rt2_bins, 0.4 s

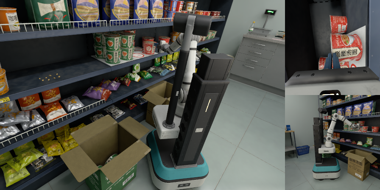R 709 112 941, 89 45 -2, -2 -1 -100, 3. Base. Camera -870 520 1330, 84 -17 -52, -16 -98 8

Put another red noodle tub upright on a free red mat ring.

0 129 130 127 129 124 125 254 128 128 128
